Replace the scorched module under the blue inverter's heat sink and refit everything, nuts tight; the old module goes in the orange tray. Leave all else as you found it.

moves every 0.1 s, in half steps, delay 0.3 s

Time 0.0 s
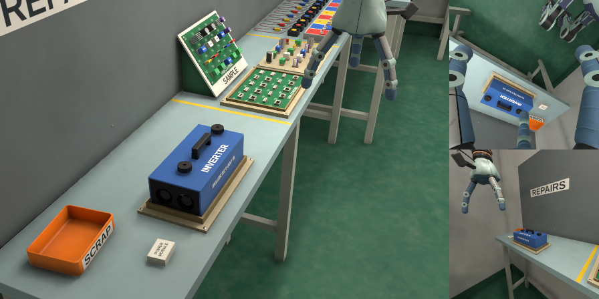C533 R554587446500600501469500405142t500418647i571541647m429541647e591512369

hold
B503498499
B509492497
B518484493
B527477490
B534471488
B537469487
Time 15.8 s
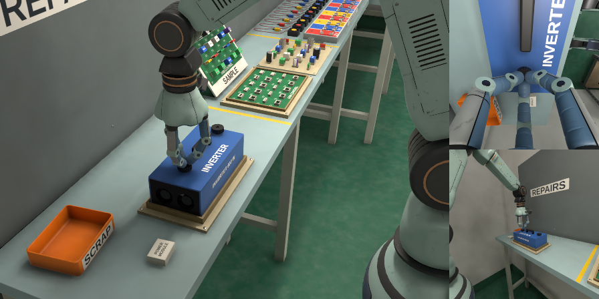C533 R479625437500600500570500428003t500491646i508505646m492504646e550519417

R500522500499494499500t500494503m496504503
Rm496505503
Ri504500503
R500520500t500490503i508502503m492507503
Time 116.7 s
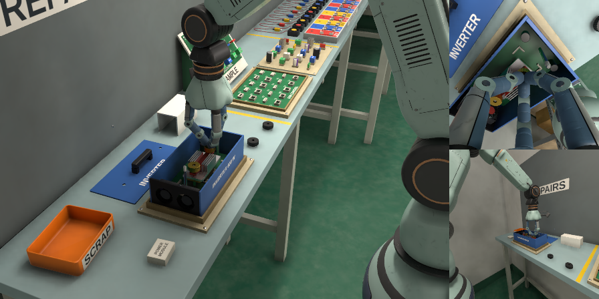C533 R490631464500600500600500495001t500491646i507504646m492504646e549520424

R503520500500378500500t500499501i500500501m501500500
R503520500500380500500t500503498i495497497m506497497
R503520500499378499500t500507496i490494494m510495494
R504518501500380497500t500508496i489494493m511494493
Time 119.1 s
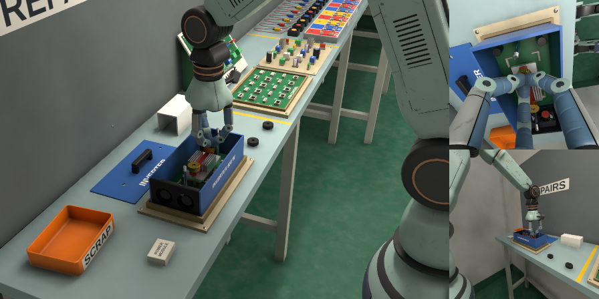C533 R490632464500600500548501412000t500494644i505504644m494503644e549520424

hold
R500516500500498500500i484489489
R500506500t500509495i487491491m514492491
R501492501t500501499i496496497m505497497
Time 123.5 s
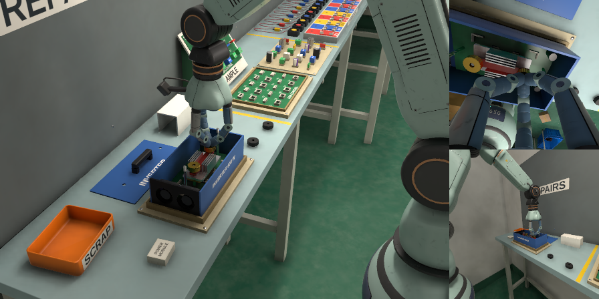C533 R490632464499600500551501586000t500493644i505504644m493503644e549520424

R503516500499378499500t500512493i483490488m518490488
R503516503499380499500t500516491i479487484m522488484
R501514501500380500500t500516490i478486483m522488483
R501514501500380500500t500515491i479487484m522488484
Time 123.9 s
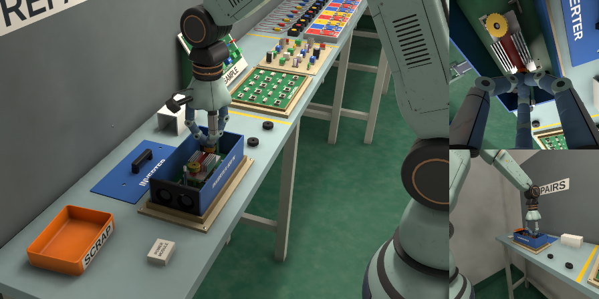C533 R490632464500600500465500594000t500493644i506504644m493504644e549520424

R501514501500378500500i479486483
R501514501499378499500i480487484
R501514501499380499500
R501514501500380500500t500514492i481487485m521489485
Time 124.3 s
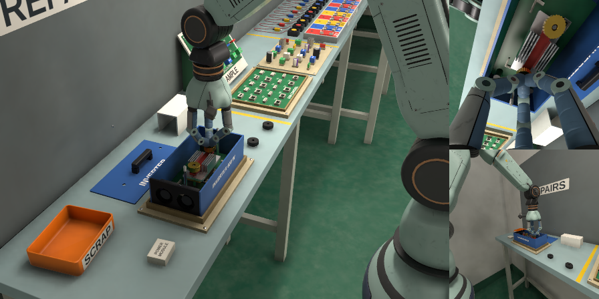C533 R490632464499600500405499533000t500495643i504504643m494503643e549520424

R501514501500378500500t500514491i480487484m521488484
R501514501500378500500
R501514501499378499500
R501514501499380499500m522488484
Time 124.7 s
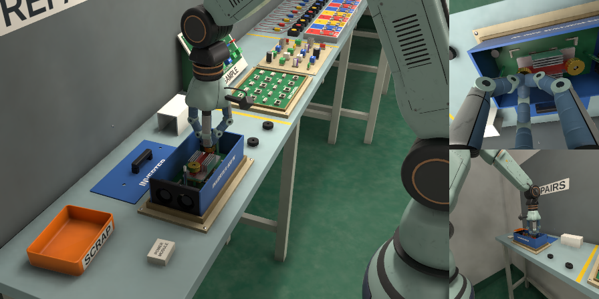C533 R490632464499600500415499447000t500495643i504504643m494503643e549520424

R501514501500378500500t500515491
R501514501500378500500i479486483
R501514501500392500500
R500514503500412500500
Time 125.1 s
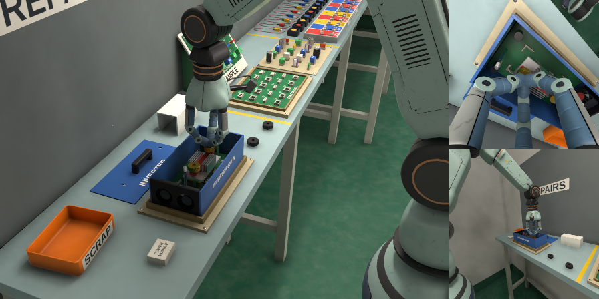C533 R490632464500600500487500401000t500495643i504504643m494503643e549520424

R500514503500444500500i480486484
R500514503499476499500
Rt500514491
hold
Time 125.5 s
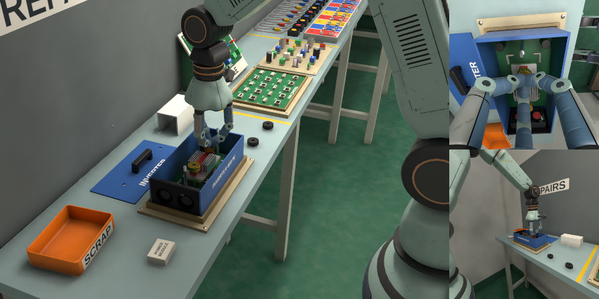C533 R490632464499600500560500420000t500495643i504504643m494503644e549520424

R501514501501498499500i480487484m521488484
R501504501t500511494i484489488m518490488
R500492503t500502499i494495496m508496496
R500488503500520500500t500494503i505501502m497503502
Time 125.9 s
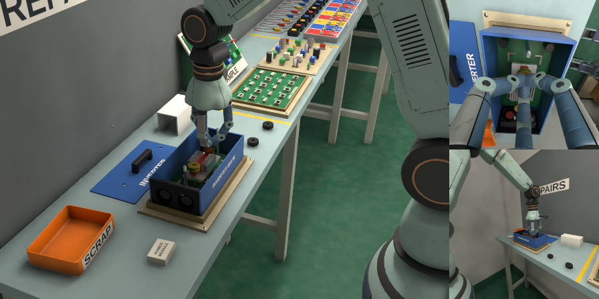C533 R490632464500600499568500427000t500495643i504504643m494503644e549520424

R500490500500550500500t500496503i504501503m498502503
R500496500500578500500t500500501i499499500m501500500
R500498500500602500500t500499501i502501501m499501501
R500500500501614499500t500500501i501500500
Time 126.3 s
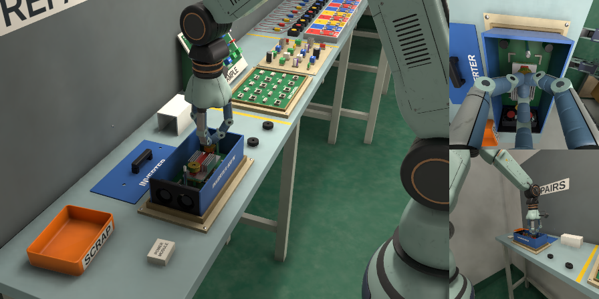C533 R490630464500600500563500423000t500492645i506504644m493503644e550520424

R500500500501618499500t500499500i501501501m499501501
R500500500500618500500
R500500500500618500500
R500502500501618499500
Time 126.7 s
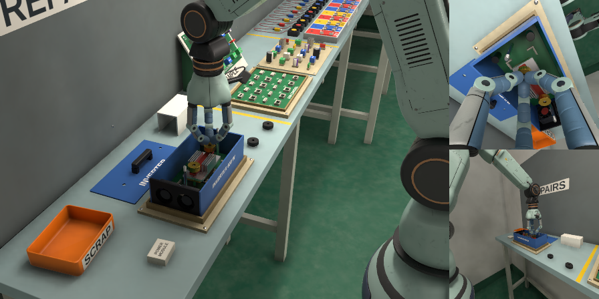C533 R490630464500600500497500400004t500490647i508505646m492505646e550520423

R500502500501618499500
R500500500500618500500
R500500500500618500500
R500500500500616500500
